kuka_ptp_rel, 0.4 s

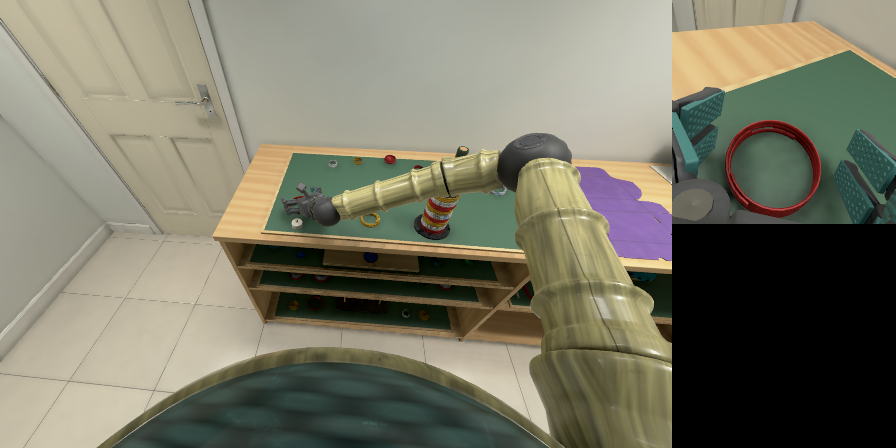R joints 93 16 59 100 6 41 105, 820 198 45, 71 54 -46, 60 -80 0, 104. Torso joints 660. Base. Camera 129 6 687, 67 6 -74, 8 -100 0

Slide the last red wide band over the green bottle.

PTP_REL {A1 -0.05, A2 0.01, A3 0.02, A4 -0.06, A5 -0.07, A6 -0.07, A7 0.03}
GRIP(83.4)
